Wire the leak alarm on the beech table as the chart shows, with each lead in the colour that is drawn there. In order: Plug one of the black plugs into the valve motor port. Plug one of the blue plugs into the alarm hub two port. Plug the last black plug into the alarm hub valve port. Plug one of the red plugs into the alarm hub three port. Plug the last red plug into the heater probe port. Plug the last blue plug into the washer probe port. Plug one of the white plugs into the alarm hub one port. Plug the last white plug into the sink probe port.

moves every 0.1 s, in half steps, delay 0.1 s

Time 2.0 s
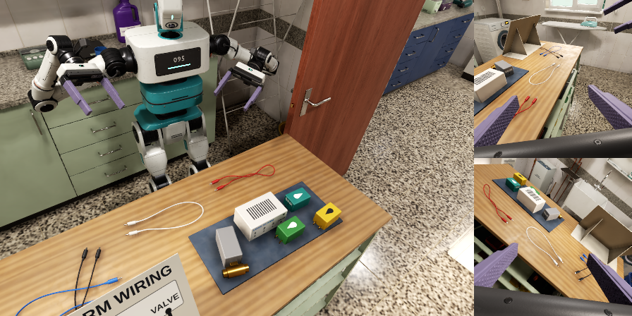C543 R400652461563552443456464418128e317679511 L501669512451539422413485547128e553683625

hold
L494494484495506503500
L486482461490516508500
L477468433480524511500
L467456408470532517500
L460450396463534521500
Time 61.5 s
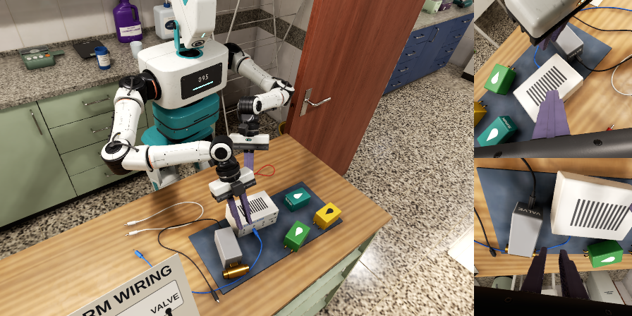C543 R517702389531590470586486549023e422658413 L520694423506586449402513511000e553660519

hold
B500500505
B500500519
L502500501 B500500537
R503500502 B500500549
L503500502 B500500552
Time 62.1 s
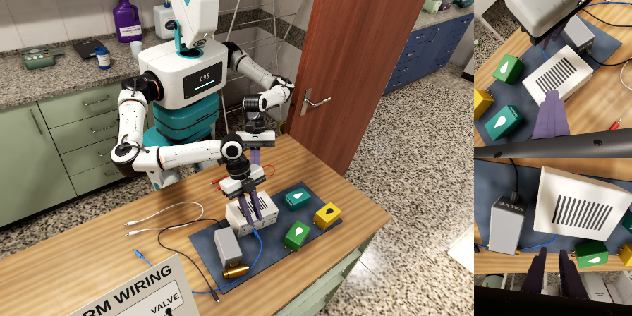C543 R528702394534590473582486556023e430658411 L529694429510586450401513503000e554660525

B500500544
B500500528
hold
R497500497 L497500497
R497500497500500500500
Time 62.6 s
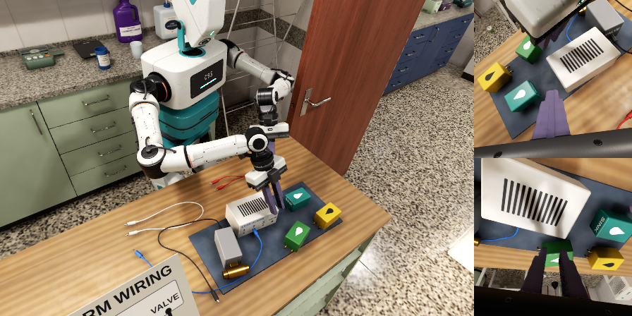C543 R544702405536590476575487565023e447658410 L541694439515586451401513492000e555660540

hold
hold
hold
hold
R479502488499500502500 L503500515503500500500
R455506476499500504500 L505500528506500499500
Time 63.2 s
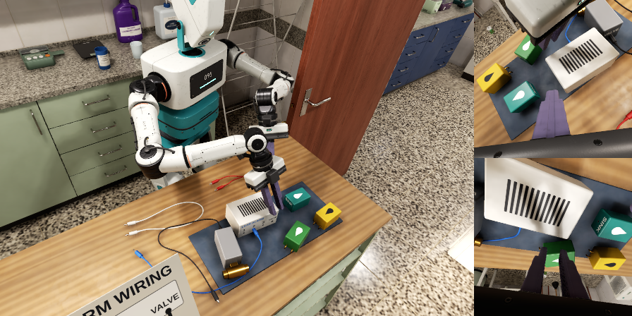C543 R544702404536590476575487564023e447658410 L541694438515586451401513493000e555660539

R430508462498502506500 L507500529
R410508451498502509500 L505502525503500500500
R400508445498502509500 L503502515
R397508443498502512500
R394508443500502513500
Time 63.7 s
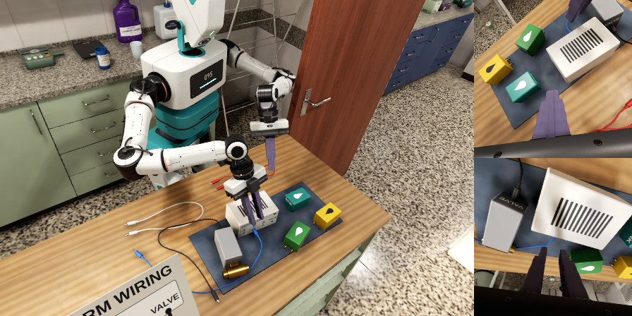C543 R524704393531592474577493564023e430657407 L542695445516587453401514493000e557660543

R394510443503502513500
R394520446510500516500
R396532450518500523500
R399544455525500526500
R404552459529500524500 L500500500
